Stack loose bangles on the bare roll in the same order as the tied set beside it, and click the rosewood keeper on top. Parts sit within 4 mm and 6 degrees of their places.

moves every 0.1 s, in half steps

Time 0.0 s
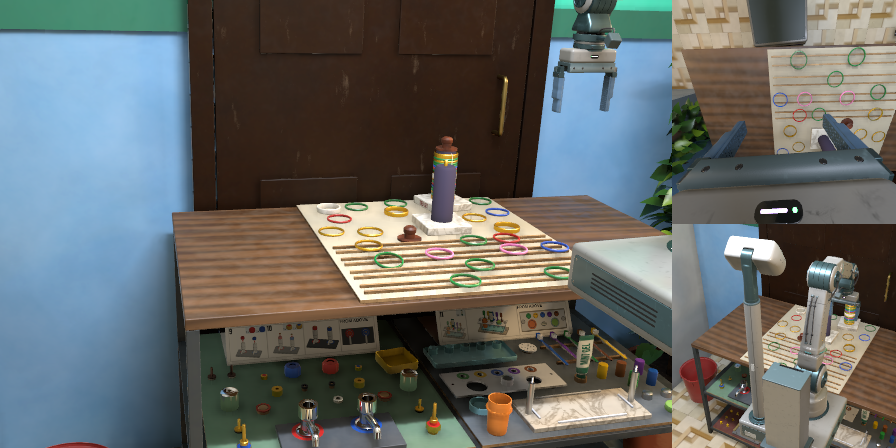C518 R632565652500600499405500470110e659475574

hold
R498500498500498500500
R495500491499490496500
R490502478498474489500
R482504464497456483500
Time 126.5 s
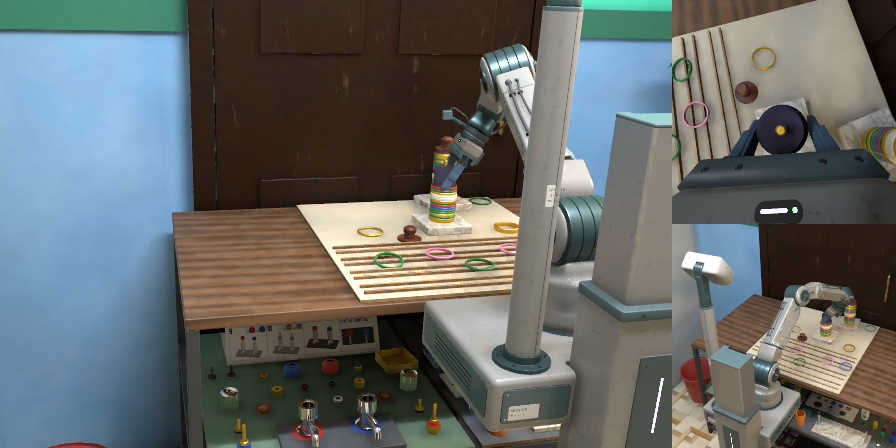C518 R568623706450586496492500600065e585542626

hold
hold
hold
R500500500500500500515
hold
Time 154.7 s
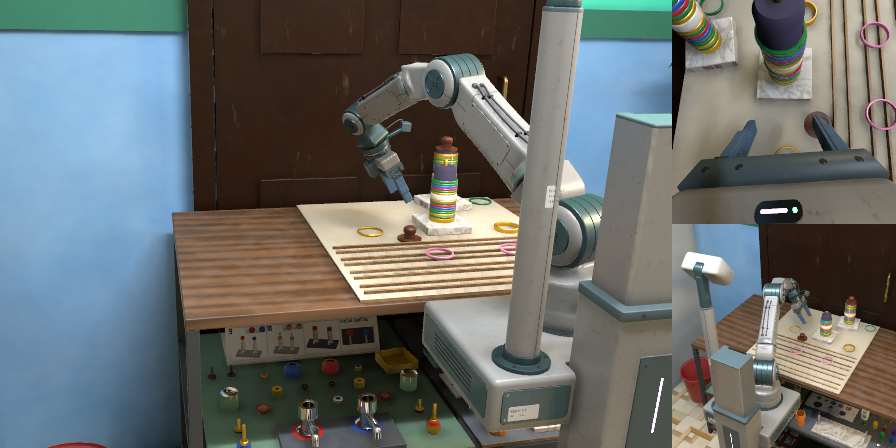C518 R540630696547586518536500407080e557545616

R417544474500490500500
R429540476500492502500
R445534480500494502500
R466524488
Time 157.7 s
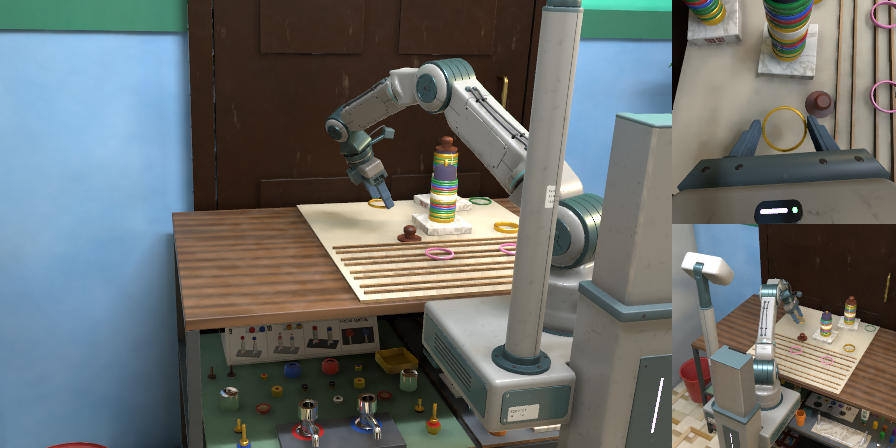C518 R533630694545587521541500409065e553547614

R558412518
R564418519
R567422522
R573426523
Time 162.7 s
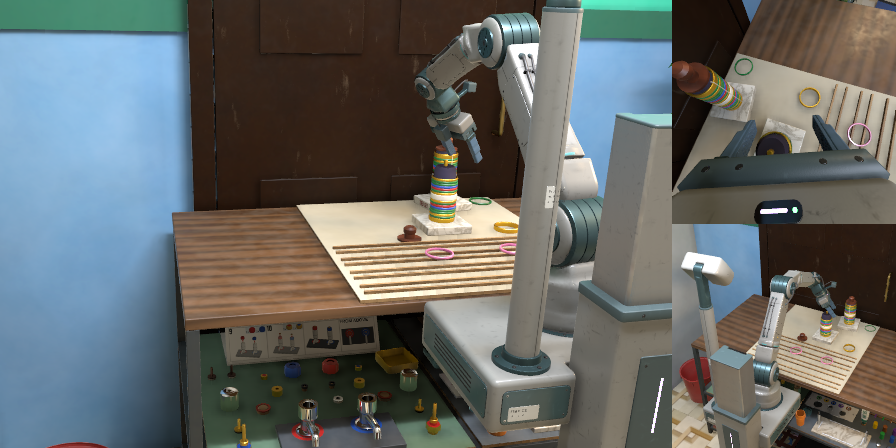C518 R584605709543583535563500422080e580525608

R576532576505464493500
R567542582507462493500
R558546585509462493500
R552548586509460493500
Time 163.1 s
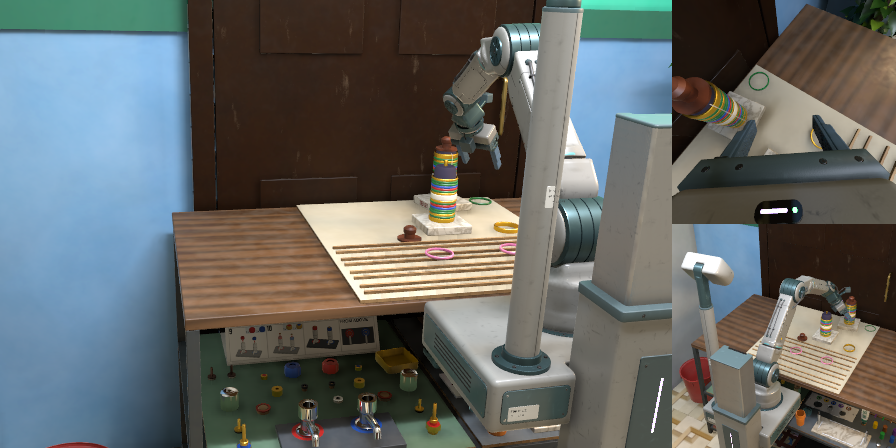C518 R598614725536579549581500442080e587530615

R546550589509460493500
R539552592509462495500
R535554593509462497500
R528554596509464497500
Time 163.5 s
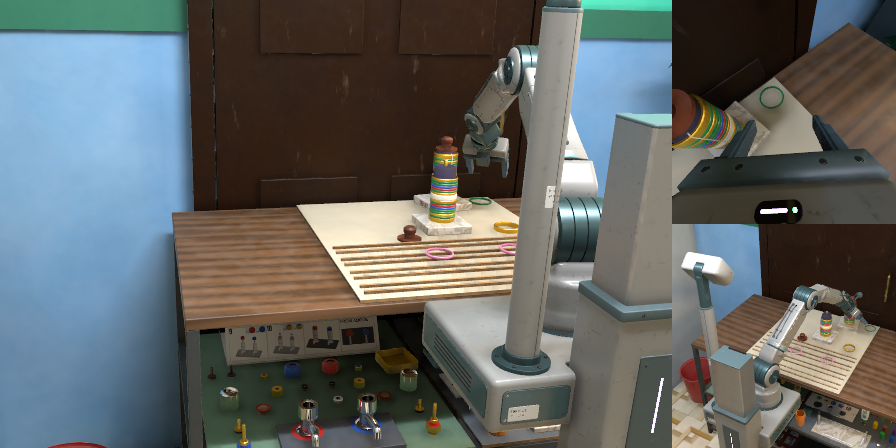C518 R606624744523575562594500466080e597540627

R520554599509466497500
R509552599509470497500
R505548592508476499500
R499538577506482501500
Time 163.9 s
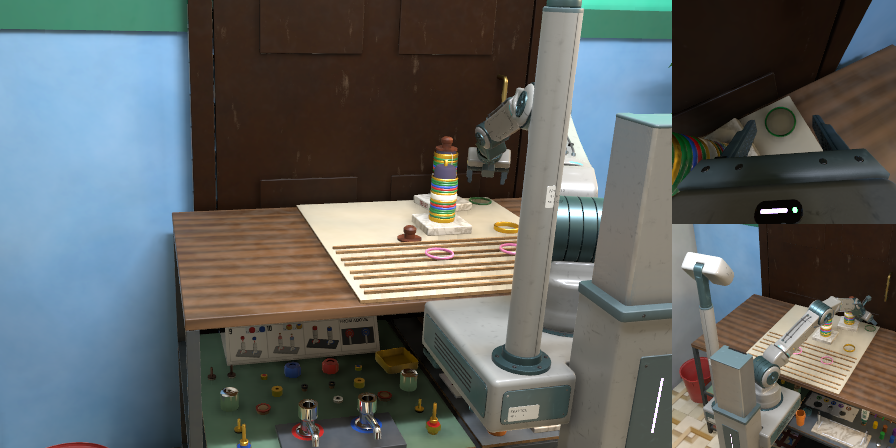C518 R608635763511572569599499485080e608561638

R496530558504488501500
R498518534504492501500
R497514516
R499508506
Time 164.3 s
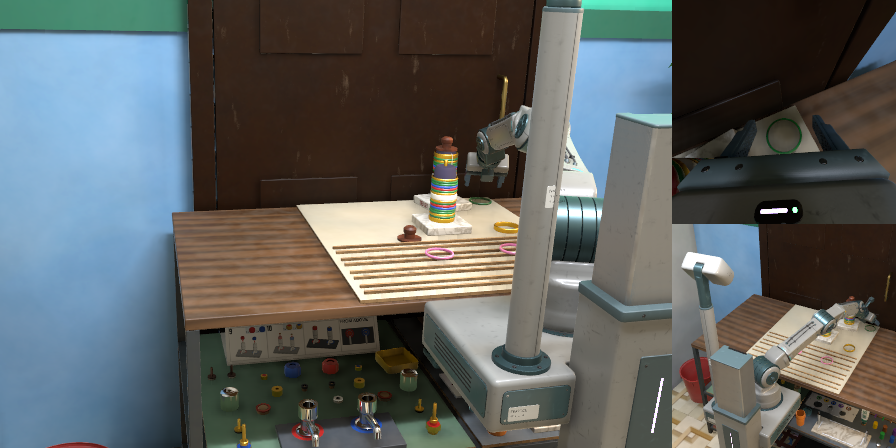C518 R608639770507571570599500490080e611575643

R497510504
hold
R500504500
hold
hold
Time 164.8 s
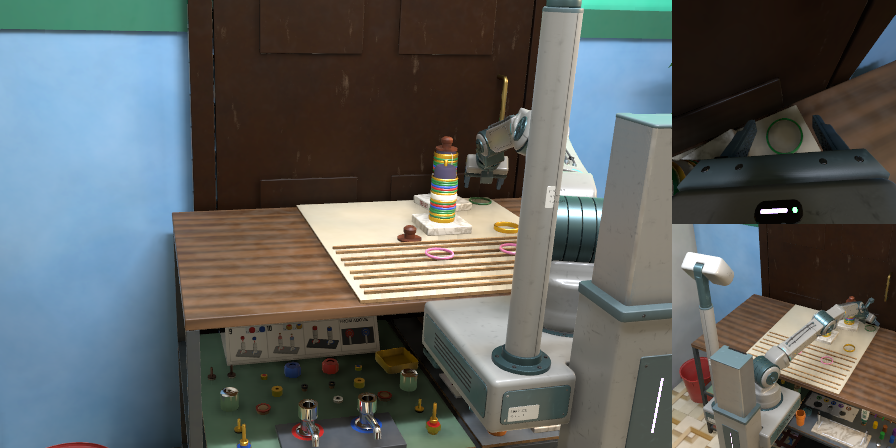C518 R607640770507571570599500490080e610576643

R498514498
R496528497
R496540499
R496540499
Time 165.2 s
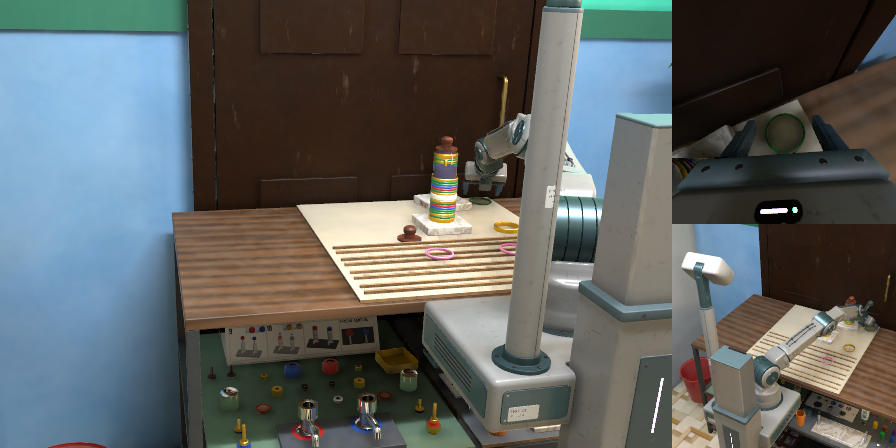C518 R607646770507571570599500490080e610578644

R498532500
R500524500
R502512500
hold
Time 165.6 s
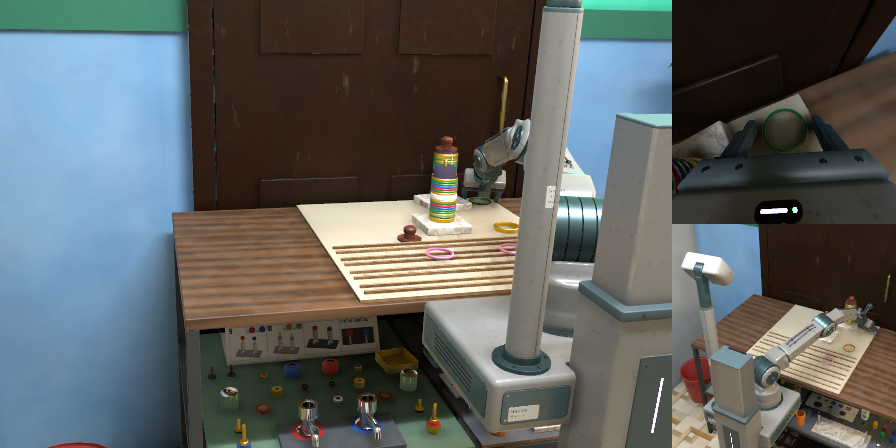C518 R607650770507570571599500490080e609581645

hold
R500502500500500500480
hold
hold
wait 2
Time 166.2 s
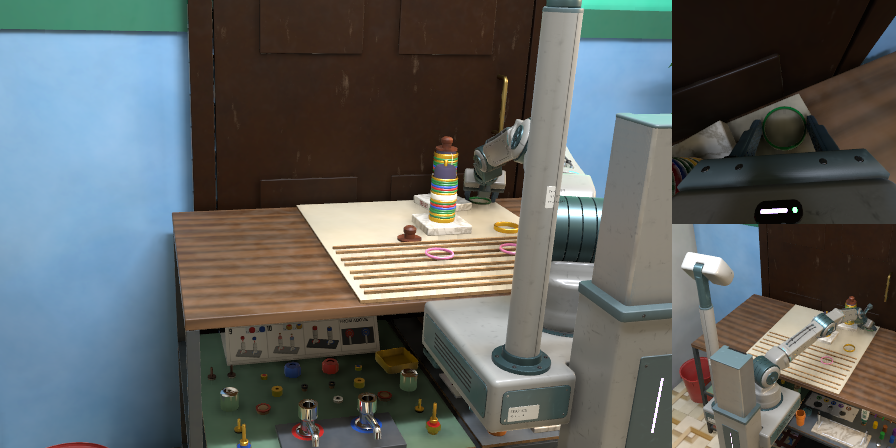C518 R607650770507570571599500490064e609581644

hold
R500500500498500500494
R502486500
R502464500
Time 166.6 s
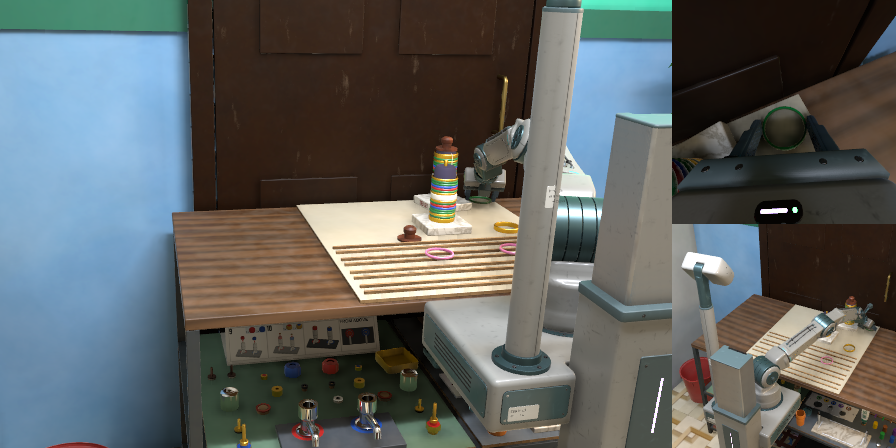C518 R607648770507571570599500490064e610581644

R502430502
R502406502
R500394500
R497392495
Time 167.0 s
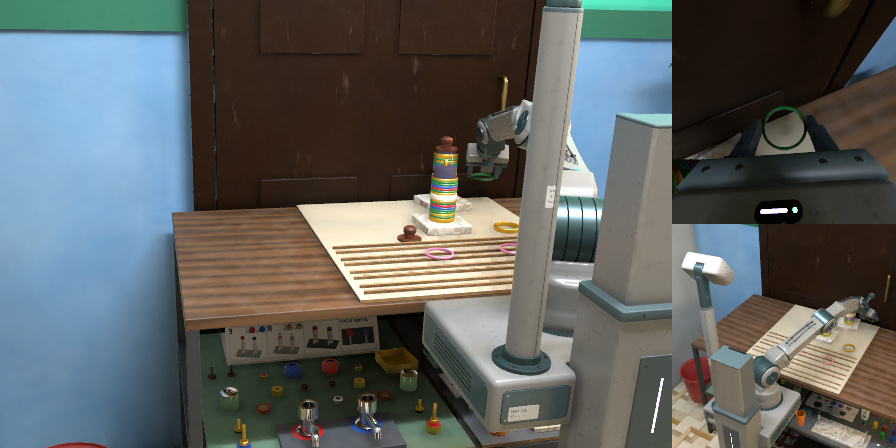C518 R607629770507571570599500490064e610573643

R494392487500508500500
R490394478500516500500
R480400464500524500500
R472410451500530500500
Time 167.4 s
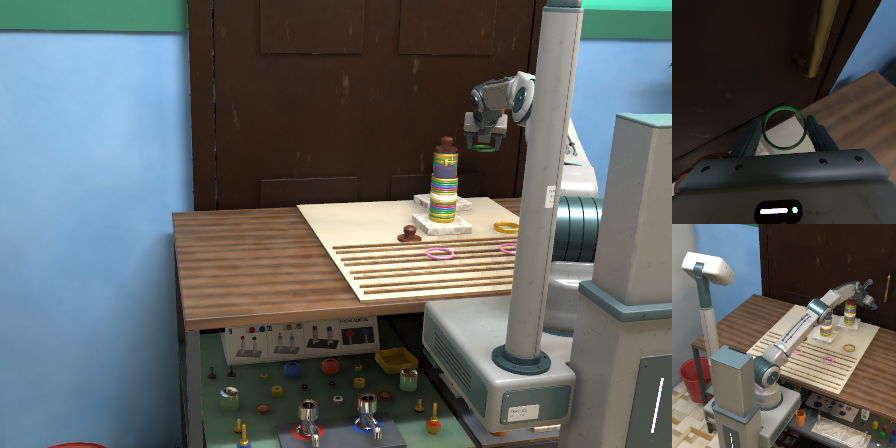C518 R604608765516571569597500477064e607560638

R464426437500536500500
R456442424500540500500
R452462415500542500500
R451476408500544500500
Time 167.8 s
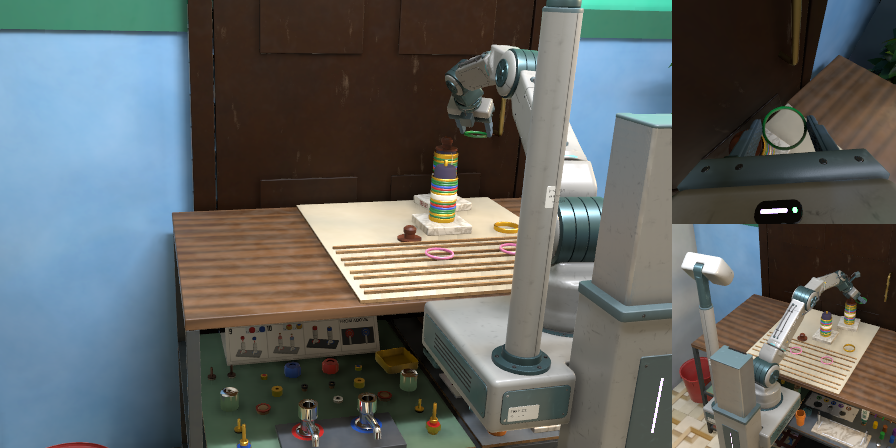C518 R595597749534570562587501451064e594543628

R447490404498544500500
R446500403498544500500
R446508403498542500500
R446514403498538500500
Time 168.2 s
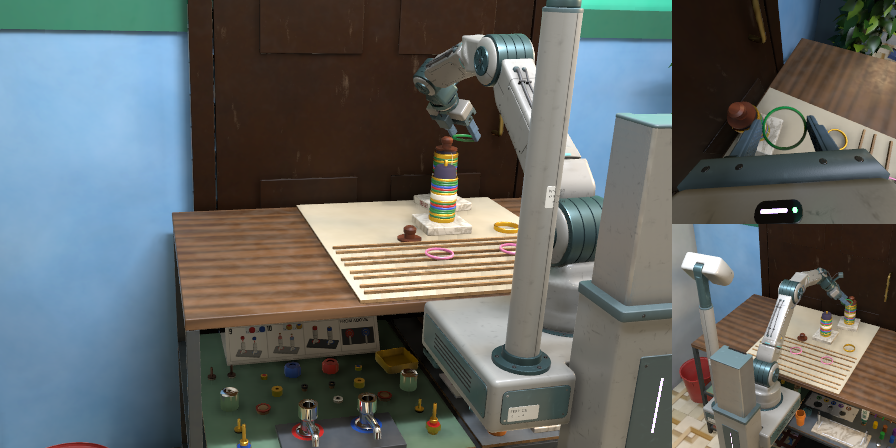C518 R584597729551571549569500428064e581535619

R444518403498534500500
R445522407498528500500
R451522419498516500500
R459522432
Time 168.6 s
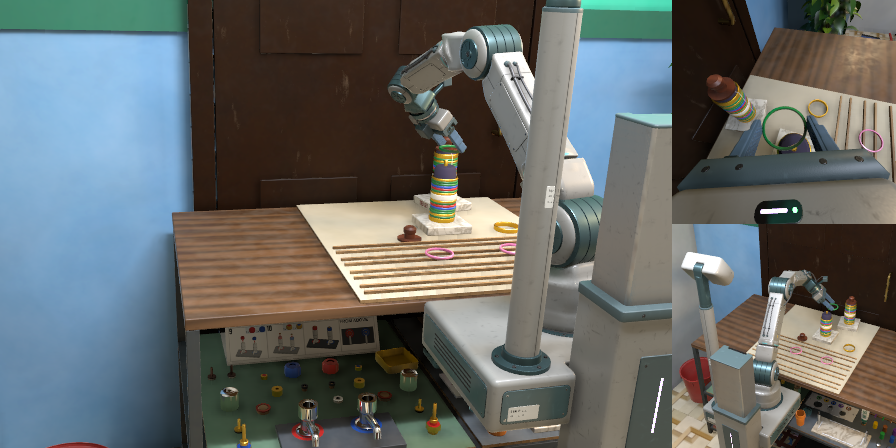C518 R574600711559570540557500418064e573531611

R474516453500502502500
R486514475
R495514493
R500520500
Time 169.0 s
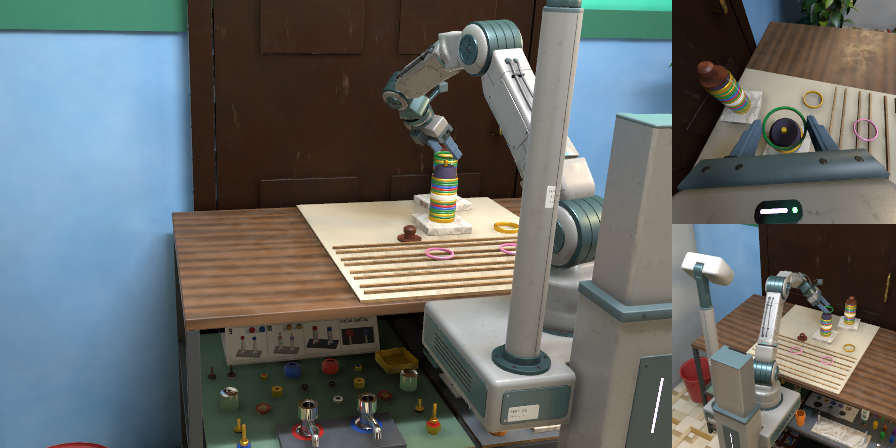C518 R571603706558571540556500417064e571528608

R502520502
R504516503
R502508502
R500506502
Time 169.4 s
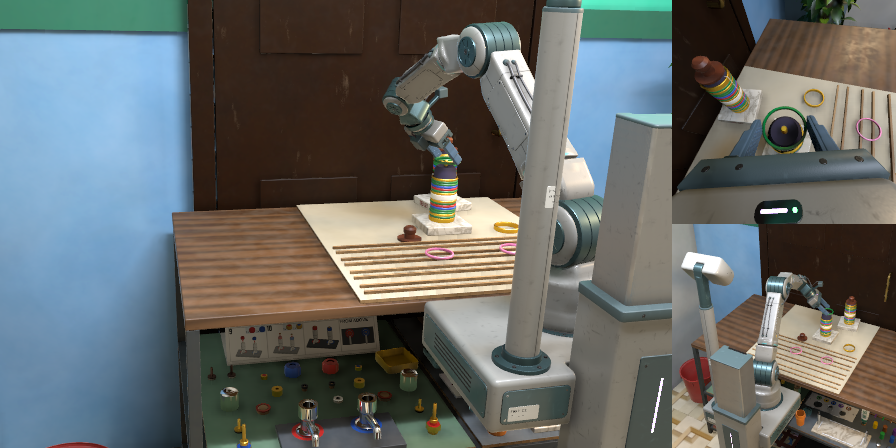C518 R572606707558571540556500417064e571529609

hold
hold
hold
R498506498
R495514495
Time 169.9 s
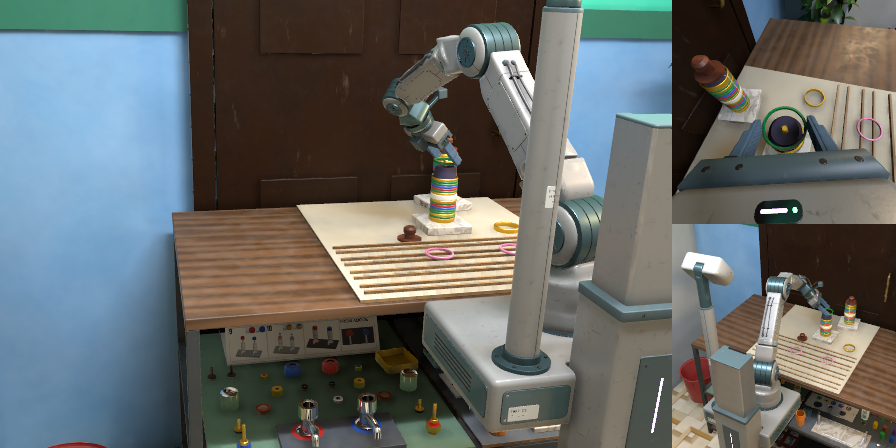C518 R571607707558571540556500417064e571530609

R494528497
R498536500
R500536500
R500524500
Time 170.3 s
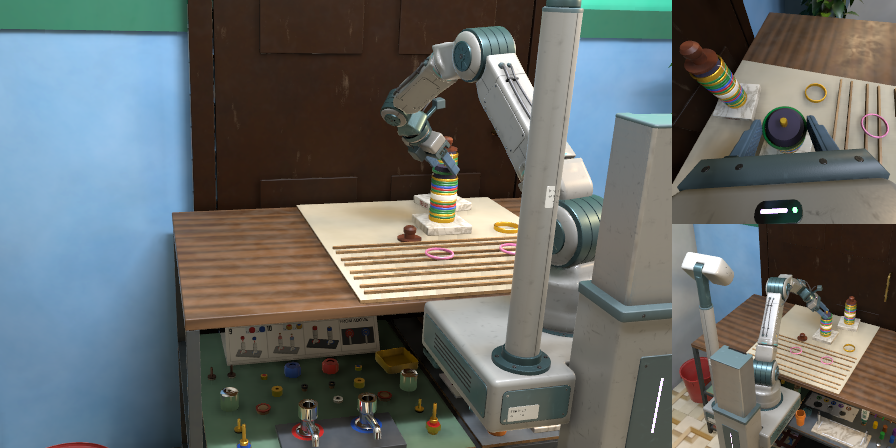C518 R571613706558571540556500417064e569532610

R500512500
hold
hold
hold
R500500500500500500516
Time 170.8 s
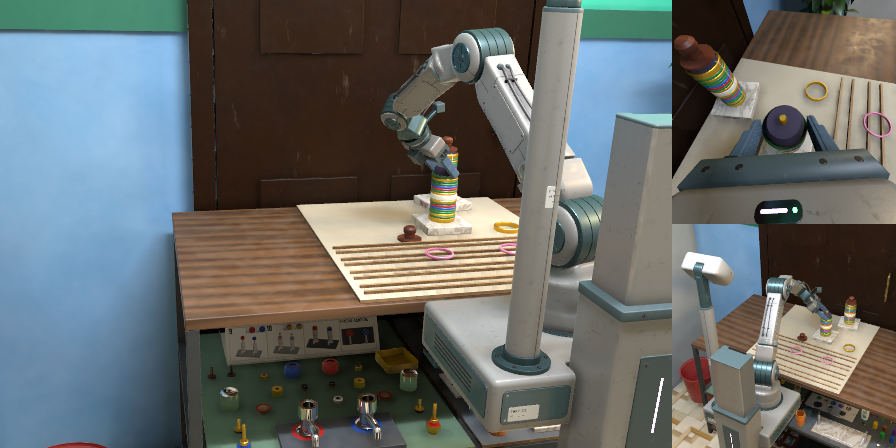C518 R571615706558571540556500417064e569532611

hold
hold
hold
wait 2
R502484498
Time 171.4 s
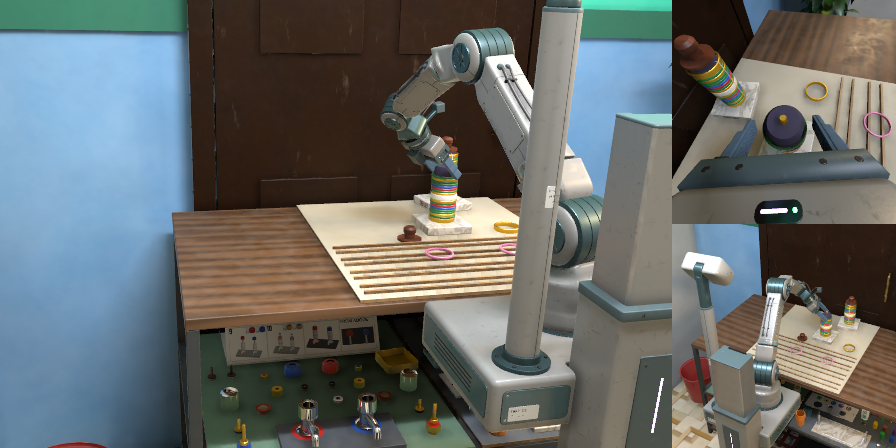C518 R571615706558571540556500417080e569532611

R506466499498500502500
R518454499497502504500
R536456500497502506500
R563480499495502507500
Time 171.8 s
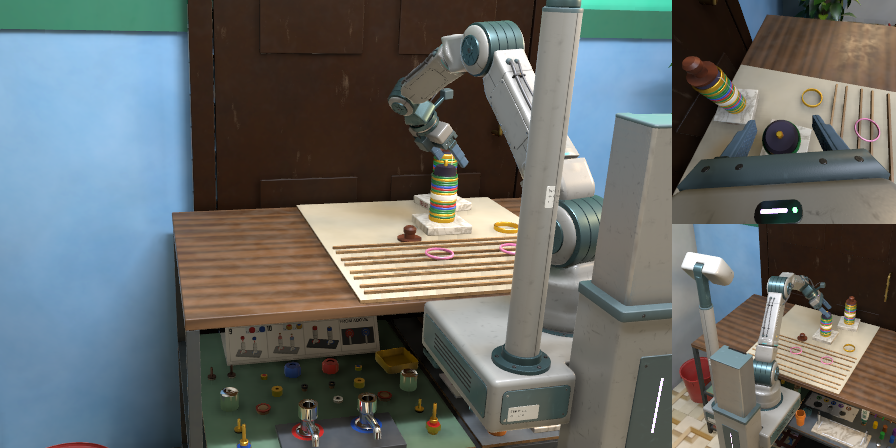C518 R576606706556573538555500417080e573529609

R585508498494504509500
R595538500492506511500
R593552502492506511500
R589564501492504513500
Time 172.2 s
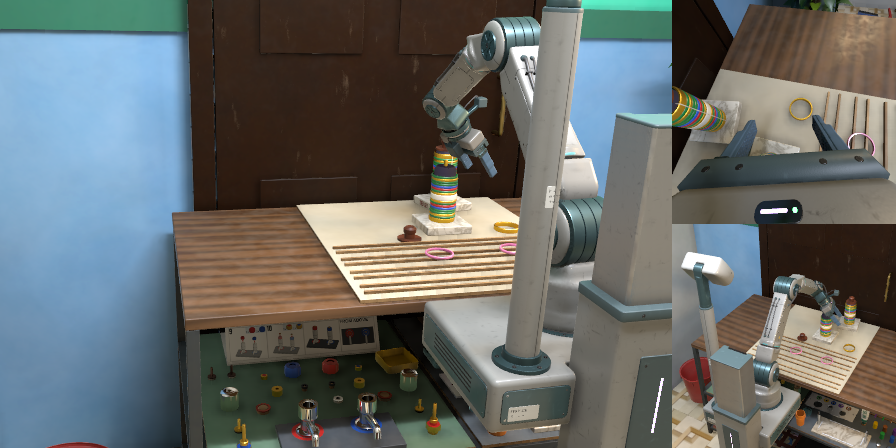C518 R595614706552579532552500415080e582527610

R585568500492504513500
R581572500494504513500
R573576498494504511500
R555574499494504509500
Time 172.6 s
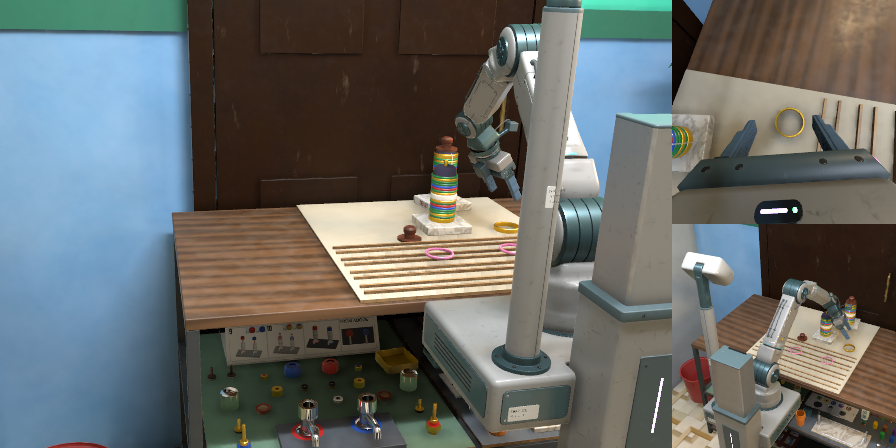C518 R611629706546585526550500413080e591530616

R536564500
R518548501497502504500
R506532499
R500520500
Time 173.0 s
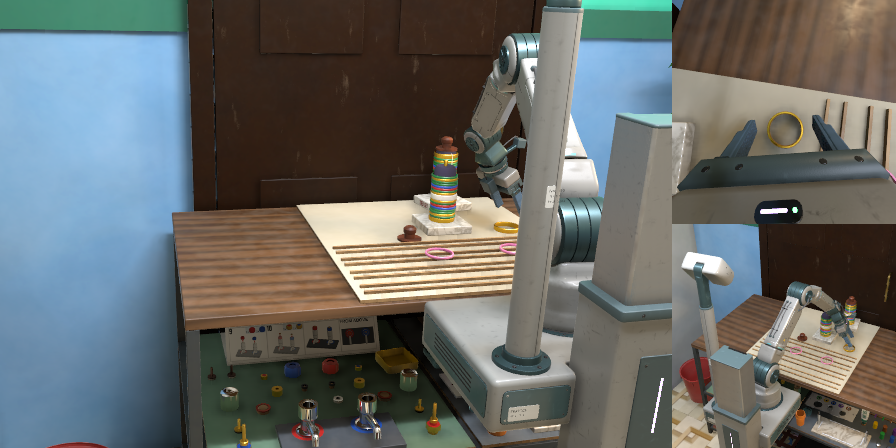C518 R614639706544587524548500412080e593534621

R498514500
hold
R502502500
hold
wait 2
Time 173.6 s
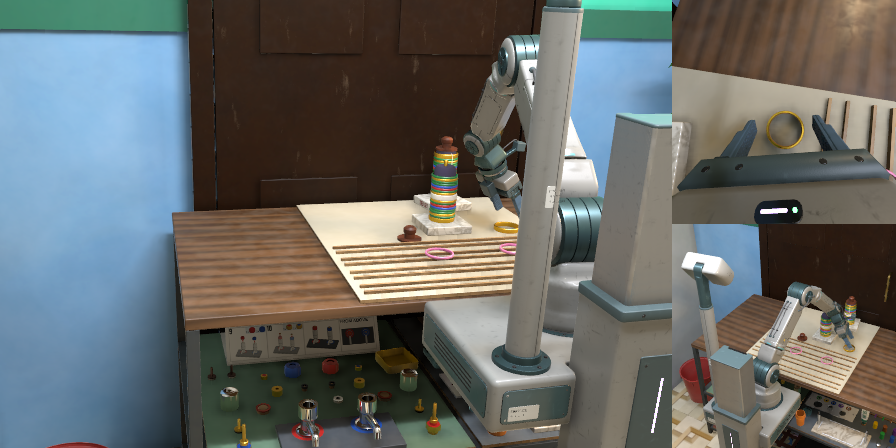C518 R614640706544586524549500413080e593535622

R498514498
R496528497
R496538499
R498538502
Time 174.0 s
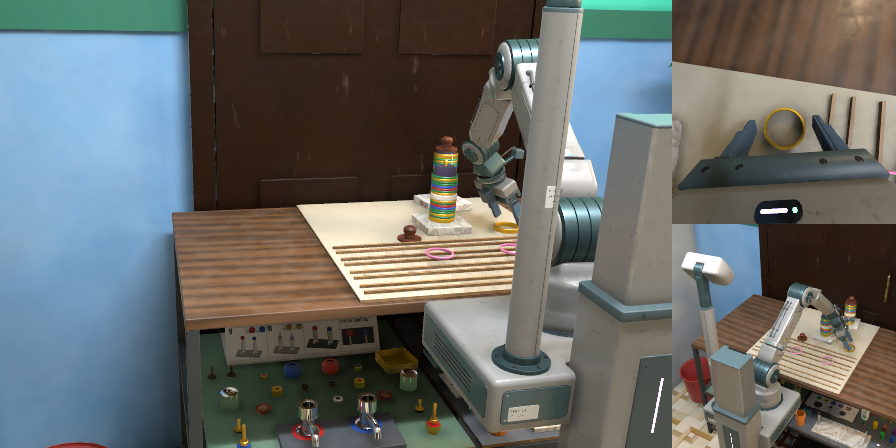C518 R614646706544587524548500413080e592537623

R500532500
R500522500
R500512500
hold
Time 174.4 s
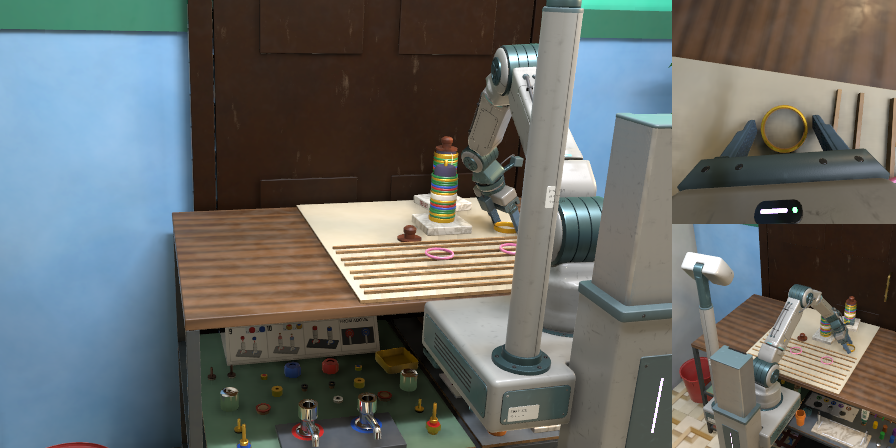C518 R614650706544586524548500413080e591540625

hold
R500502500500500500480
hold
hold
hold
